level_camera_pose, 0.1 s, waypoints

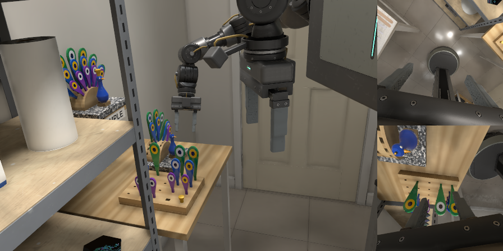R -51 479 1138, -11 89 -45, 99 12 0, 52. L 109 223 505, 0 100 0, -14 0 99, 110. Base. Camera 663, -3 38 92, 100 8 0
R487620534489589455599512500052 L527556376500600500486500599110 B500500500

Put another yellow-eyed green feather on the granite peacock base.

R480620533486585449573544553052
